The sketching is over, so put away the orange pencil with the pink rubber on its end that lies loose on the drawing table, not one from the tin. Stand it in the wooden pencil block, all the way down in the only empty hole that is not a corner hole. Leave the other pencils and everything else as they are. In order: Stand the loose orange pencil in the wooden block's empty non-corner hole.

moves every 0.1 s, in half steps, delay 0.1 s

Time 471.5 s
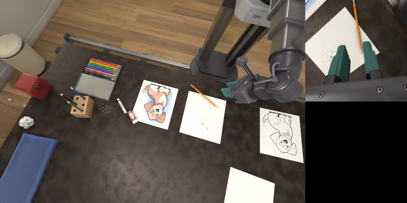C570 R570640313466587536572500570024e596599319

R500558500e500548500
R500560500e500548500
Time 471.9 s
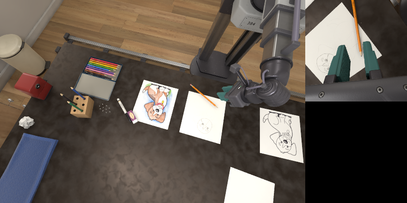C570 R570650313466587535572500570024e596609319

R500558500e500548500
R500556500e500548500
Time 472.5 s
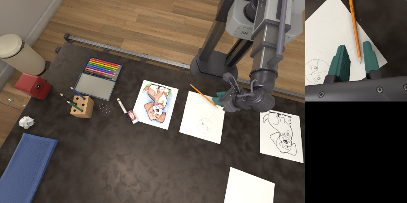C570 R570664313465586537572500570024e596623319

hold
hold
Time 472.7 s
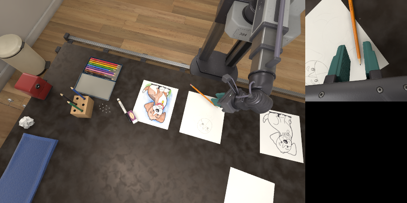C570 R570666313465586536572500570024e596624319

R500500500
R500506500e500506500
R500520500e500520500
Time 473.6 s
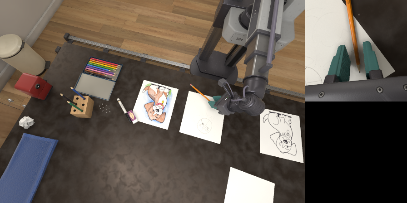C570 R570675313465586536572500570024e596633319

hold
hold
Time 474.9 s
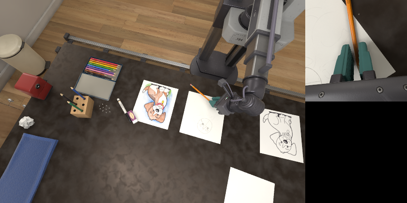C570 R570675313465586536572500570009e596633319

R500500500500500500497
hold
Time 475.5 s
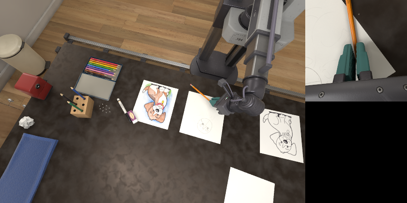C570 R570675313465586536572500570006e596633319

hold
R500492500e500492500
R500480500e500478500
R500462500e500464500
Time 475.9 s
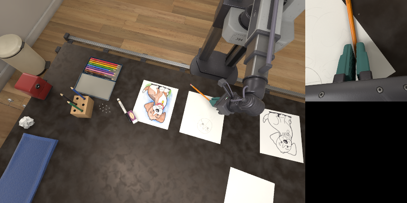C570 R570674313465586536572500570006e596631319

R500450500e501454497
R500438500e503450496
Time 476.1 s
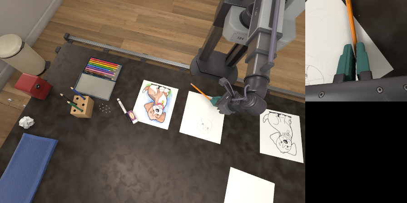C570 R570670313465586536572500570006e596626319

R500436500e504450496
R499442498e501452497
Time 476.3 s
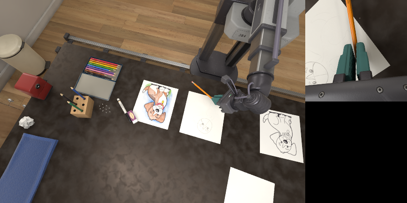C570 R570664313464586537572500570006e596621319

R500442500e499452498
R500442500e500452500
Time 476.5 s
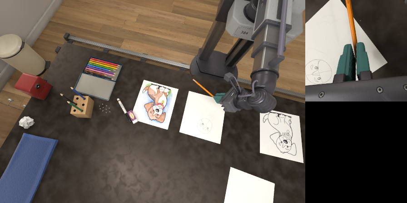C570 R570659313464585537572500570006e596616318

R500440500e502452499
R500442500e500452500
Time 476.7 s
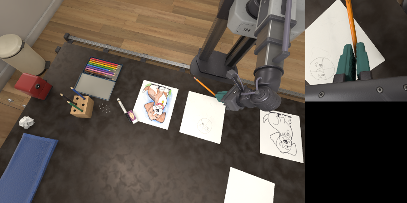C570 R570654313464585537572500570006e596611318

R500442500e500452500
R500442500e500452500
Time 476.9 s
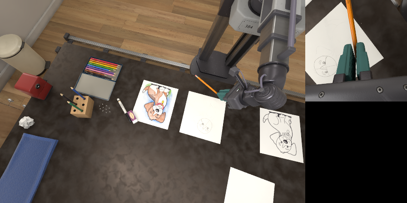C570 R570649313464585537572500570006e596606319

R500446500e500452500
R500456500e497452504
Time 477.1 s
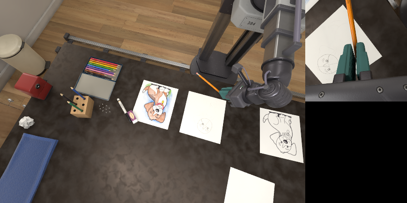C570 R570644313464585537572500570006e596601319

R500472500e497468504
R500488500
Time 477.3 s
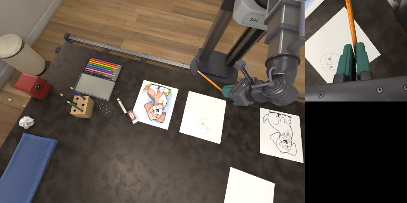C570 R570640313465586536572500570006e596597319

hold
hold
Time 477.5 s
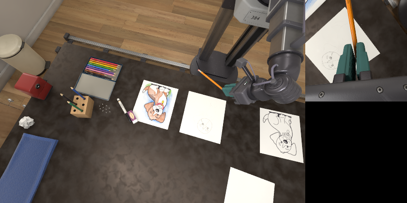C570 R570639313465586536572500570006e596597319

hold
R488500495502488495500
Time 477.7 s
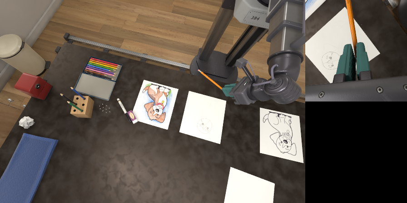C570 R570640313465586536572500570006e596597319

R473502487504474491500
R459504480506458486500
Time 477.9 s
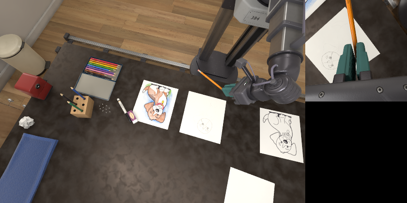C570 R569640313465587535568498573006e594597319

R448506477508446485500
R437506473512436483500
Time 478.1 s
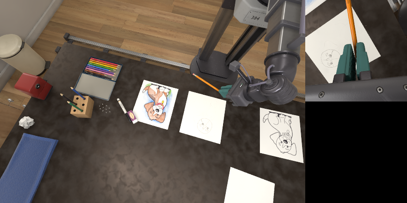C570 R564640311464588532556493583000e590597318

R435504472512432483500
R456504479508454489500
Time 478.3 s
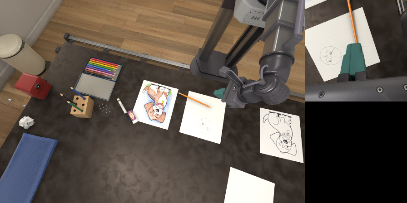C570 R558641308463589527535487593000e585597317

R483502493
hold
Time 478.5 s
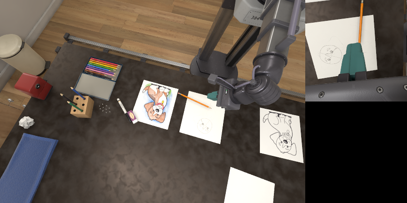C570 R554641306462589524522483596000e583597317

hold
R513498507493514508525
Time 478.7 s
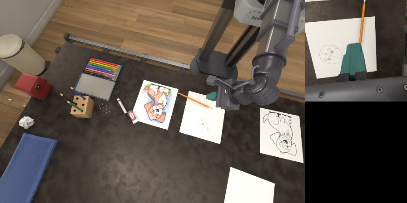C570 R554641306462589524521484596000e583597317

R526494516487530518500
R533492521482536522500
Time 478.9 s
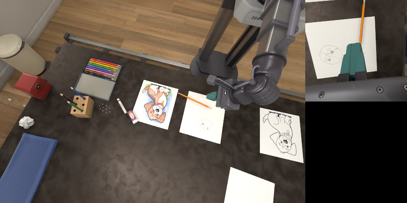C570 R555641307460589523527487595000e587597319

R530492519483534520500
R519496511488522513500
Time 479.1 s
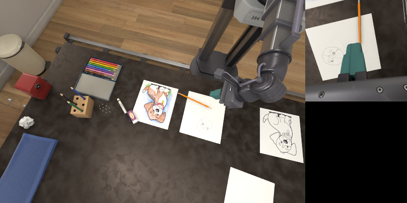C570 R559640309457587523540495592002e591597321

hold
hold
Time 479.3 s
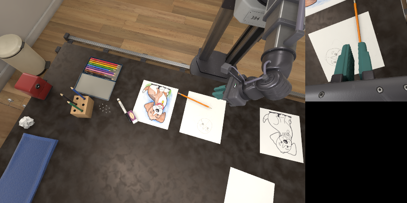C570 R560639310455586523546500589020e592597322

R500500500
hold
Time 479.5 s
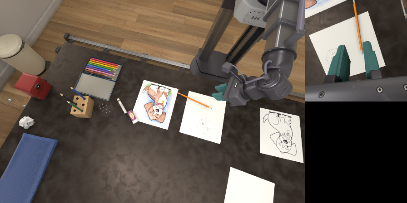C570 R560639310455586523546500589025e592597322

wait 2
R500504500
R500514500e500514500
R500530500e500530500
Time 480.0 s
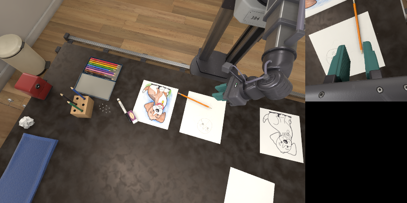C570 R561640310455586523546500589025e592598322

R500546500e498542501
R500560500e496548502
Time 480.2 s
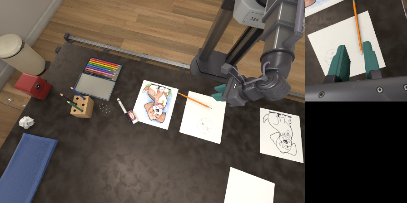C570 R561643310455586523546500589025e592602322

R500562500e495550503
R500560500e496548502
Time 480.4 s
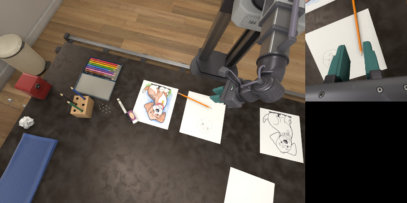C570 R561649310456587523546500589025e592607322

R500558500e498548501
R500558500e500548500
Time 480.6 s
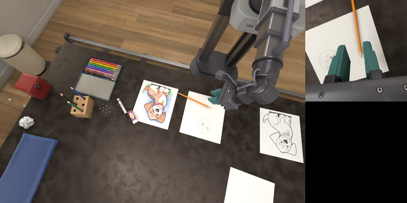C570 R561654310456587523546500589025e592612322

R500558500e500548500
R500556500e500548500
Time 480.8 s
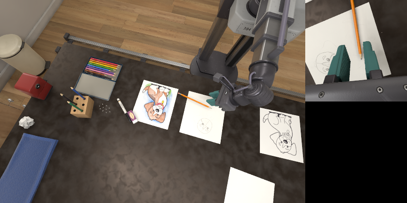C570 R561659310456587523546500589025e592618322

R500546500e504548498
R500530500e504532498
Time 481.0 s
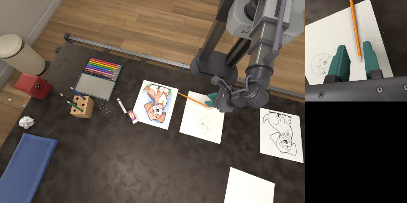C570 R561664310456587523546500589025e592622322

hold
hold
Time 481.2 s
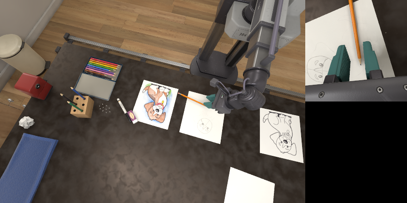C570 R560666310455586523546500589025e592624322

R500498500
hold
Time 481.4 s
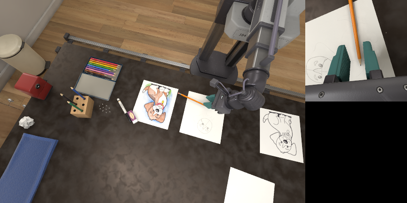C570 R560666310455586523546500589025e592624322

hold
R500504500
R500518500e500518500
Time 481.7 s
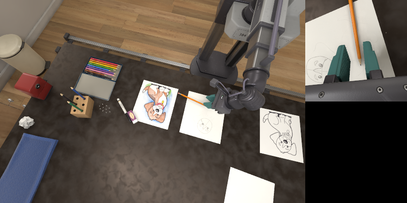C570 R560666310455586523546500589025e592624322

R500534500e500534500
R500544500e500544500
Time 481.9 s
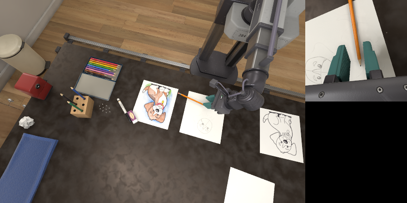C570 R560669310455586523546500589025e592627322

R500540500e500540500
R500526500e500526500
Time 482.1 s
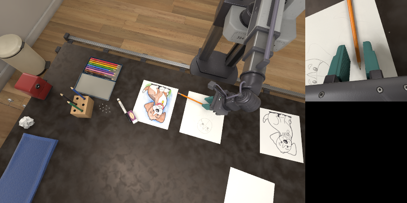C570 R560674310455586523546500589025e592632322

hold
R500500500
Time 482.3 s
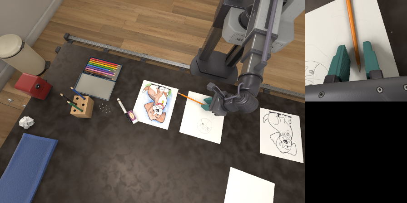C570 R561675310455586523546500589025e592633322

hold
hold
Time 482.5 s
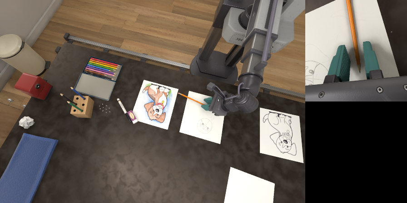C570 R561675310455586523546500589025e592633322

R500500500500500500495
hold
R500500500500500500495
R499500498500500500504
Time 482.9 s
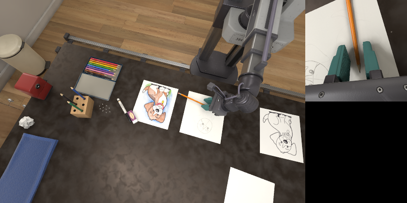C570 R561675310455586523546500589021e592633322

R497500499500500500504
R497500499500500500504
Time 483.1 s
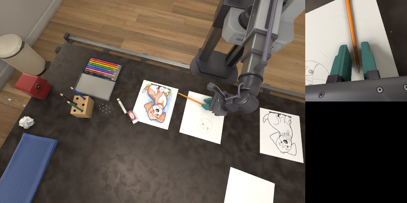C570 R561675310455586524546500589016e592633322

R500500500500500500504
R500500500500500500504
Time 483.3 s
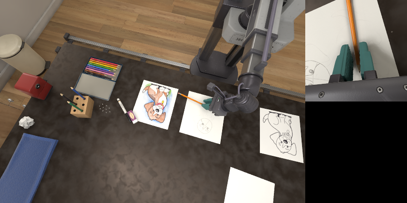C570 R561675310454586523546500589011e592633322

R500500500500500500504
R498500501500500500504
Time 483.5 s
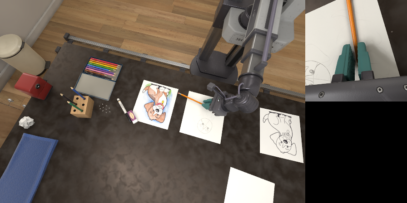C570 R561675310454586523546500589007e592633322

R498500501500500500504
hold
hold
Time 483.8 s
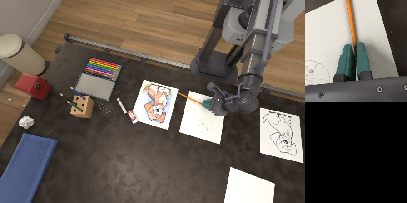C570 R561675310454586523546500589006e592633322

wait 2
R500492500e497492499
R500480500e497478499
R500462500e499464498
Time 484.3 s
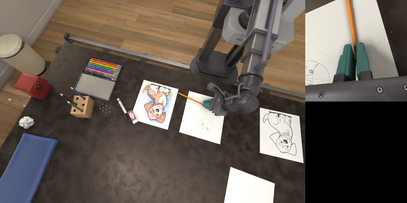C570 R561674310454586523546500589006e592631322

R500450500e499454498
R500440500e503450496
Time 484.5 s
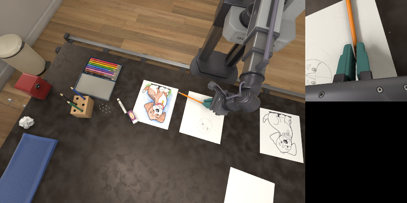C570 R561670310454586523546500589006e592627322

R500438500e503450496
R500438500e503452496
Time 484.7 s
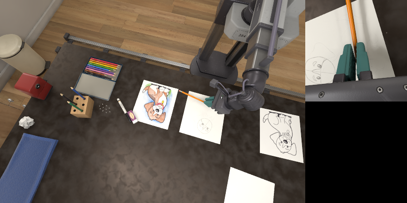C570 R561664310454585524546500589006e593622322

R500442500e499452498
R500442500e499452498
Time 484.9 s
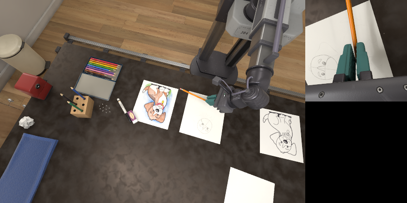C570 R560659310453585524546500589006e593617322

R500442500e499452498
R500442500e499452498
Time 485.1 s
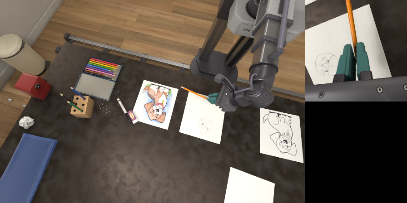C570 R561654310453585524546500589006e593612321

R500442500e499452498
R500442500e499452498
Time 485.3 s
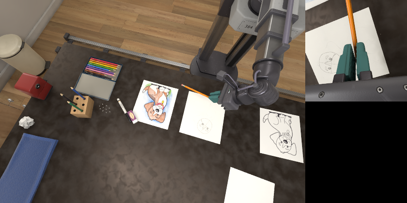C570 R561649310453585524546500589006e593607322

R500446500e497452499
R500454500e494452501
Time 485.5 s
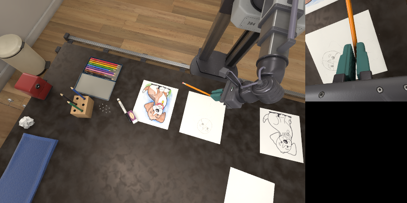C570 R561644310453585524546500589006e593602322

R500468500e494464501
R500484500e496482500
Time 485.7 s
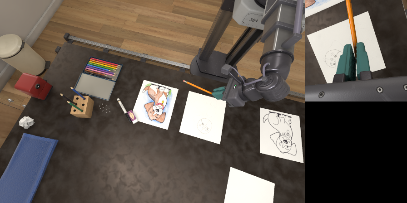C570 R561640310454586524546500589006e592597322

hold
hold
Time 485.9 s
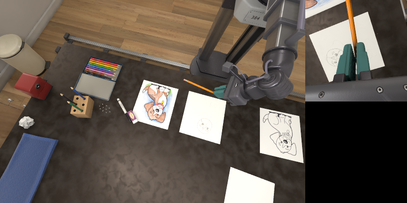C570 R561639310455586523546500589006e592597322

R488502495504488496500
R474502488508474494500
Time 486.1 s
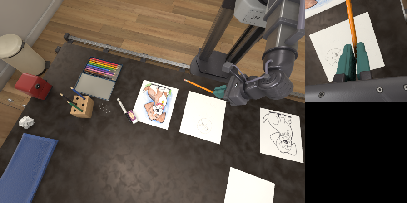C570 R560639310455586523546500589006e592597322

R459504480513458491500
R451504478515446490500
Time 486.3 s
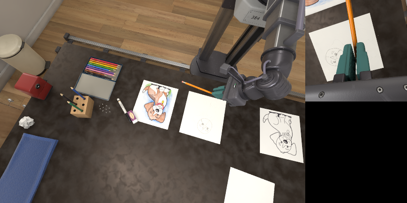C570 R557639309455586521536496593006e589597321

R440502474517436489500
R431500474520430490500
